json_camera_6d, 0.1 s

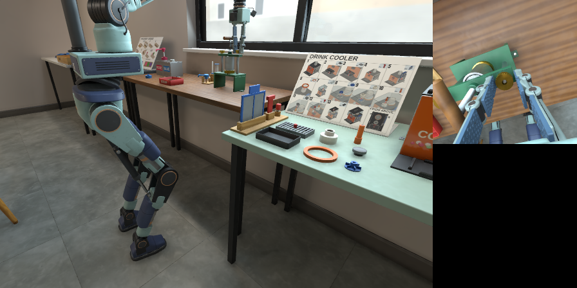R 116 -503 1174, 0 90 43, 62 33 -71, 36. Base. Camera 1036, 0 -91 -42
{"arm": {"position": [0.116, -0.503, 1.174], "rotation": [0.782, -0.268, 0.563, 0.623, 0.333, -0.708], "gripper": 0.036}, "base": [0.000, 0.000, 0.000]}

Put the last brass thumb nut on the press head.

{"arm": {"position": [0.116, -0.503, 1.173], "rotation": [0.783, -0.267, 0.562, 0.622, 0.335, -0.707], "gripper": 0.038}, "base": [0.000, 0.000, 0.000]}
